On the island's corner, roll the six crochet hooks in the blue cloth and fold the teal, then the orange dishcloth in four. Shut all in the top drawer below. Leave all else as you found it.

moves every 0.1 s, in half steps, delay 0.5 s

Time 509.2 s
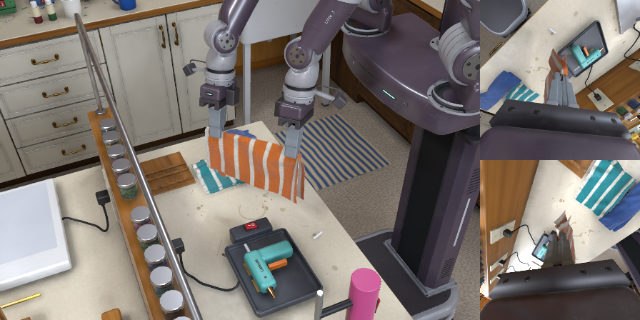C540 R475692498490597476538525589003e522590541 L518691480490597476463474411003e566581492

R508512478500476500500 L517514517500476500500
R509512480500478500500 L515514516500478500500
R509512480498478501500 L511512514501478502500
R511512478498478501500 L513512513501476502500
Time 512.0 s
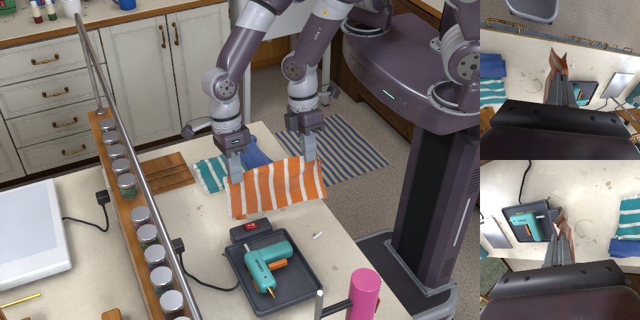C540 R486706475510597476464526590003e520609527 L529706493510597476536474410003e559592500

hold
hold
hold
hold
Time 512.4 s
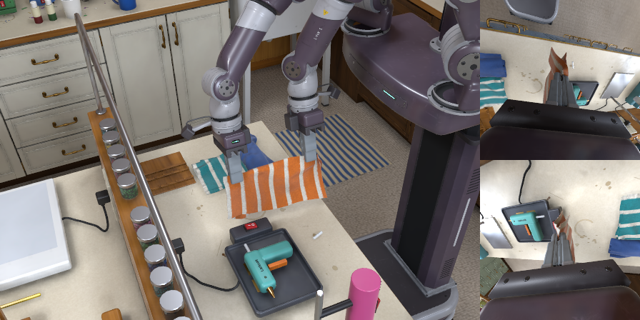C540 R486706476510597476464526590003e520609528 L529706493510597476536474410003e560592500

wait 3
R501506502500502500500 L501506502
R501512502500506500500 L501512502
R500514503499508498500 L500516503
R500514503500506497500 L500516503
R501514504502506499500 L500516503
R501514504500508500500 L501514504
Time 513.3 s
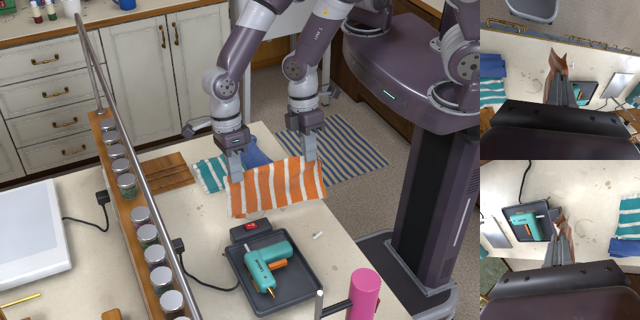C540 R486707476510597476465526590003e520609527 L529706493510597476536474410003e559592500

R501514504500506500500 L499514506
R499514506500504500500 L501516507
R498516510 L499516508
R497518512502502499500 L498516510501500502500
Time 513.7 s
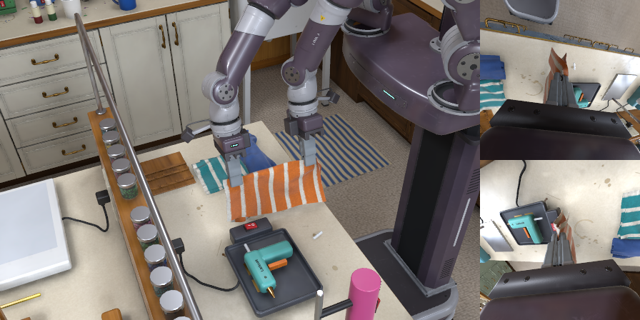C540 R486710476510597476470526592003e519611527 L529710493510597476536474410003e557595500

R497516512502502499500 L497516512
R498514514500504500500 L498516514
R497516515 L497516515
R495516517501502502500 L495516517
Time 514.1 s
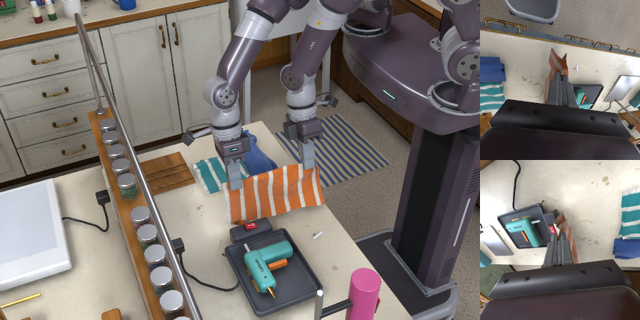C540 R485714477509597476473526593003e518613527 L528714495510597476536474410003e555598501

R495516517503504500500 L495516517
R497516518 L494516518501500502500
R497516518500502500500 L495516517
R495516519500502500500 L495516517
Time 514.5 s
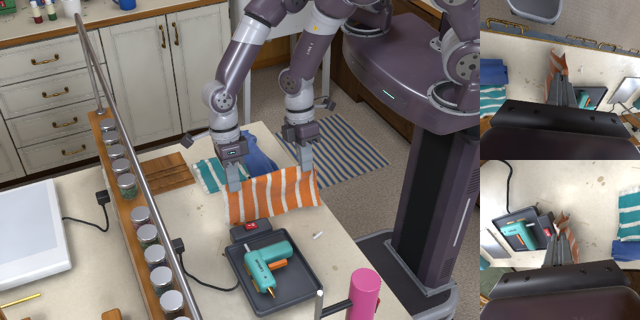C540 R485717480509597476475526593003e517615528 L527717497510597476536475410003e554600503

R494516518502504499500 L495516517
R495516517 L494516518501500502500
R497516515500502500500 L495516517
R497516515500504500500 L495516517
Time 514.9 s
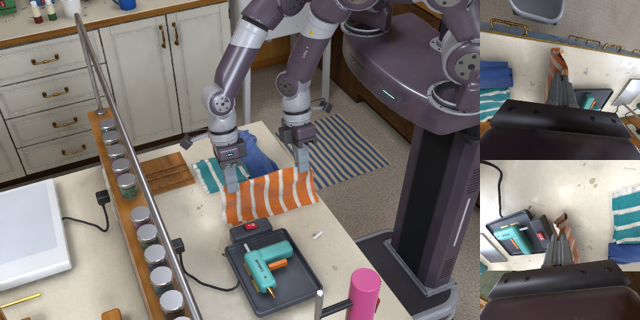C540 R483722484509597477477525594003e516618529 L526721501509597477536475410003e552605506

R495516517 L497516515
R495516517501502502500 L496518514
R497516515501502502500 L494518515
R497518515 L495518517503500500500
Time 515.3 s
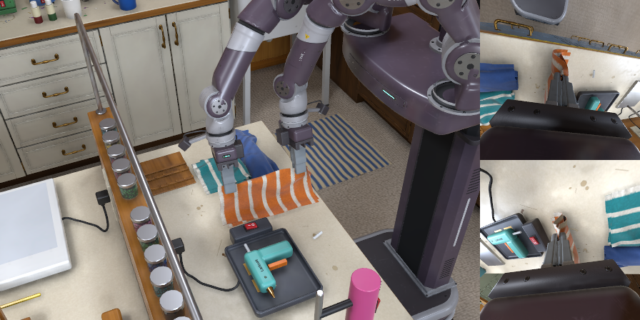C540 R481726487509597477479524595003e514620531 L524725505509597477536475410003e550609508

R495518517500502500500 L497518515
R495516517500502500500 L497516515501500502500
R495516517502502499500 L497516515
R497516515 L494518515501500502500
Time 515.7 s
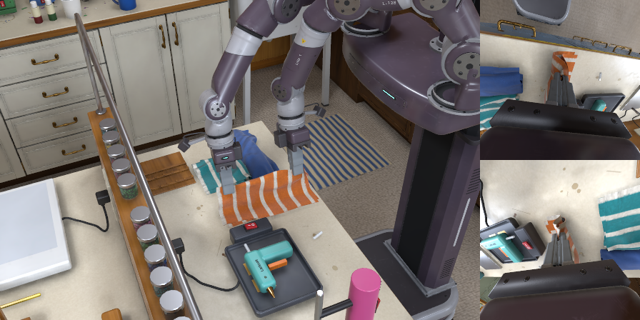C540 R480730491509597478481524595003e513623532 L523729508509597477537476410003e549613510

R496516514501502502500 L494516515
R496514514 L497514512
R497514512501502502500 L499514511
R499512511e502520509 L499514511501500502500e495510504
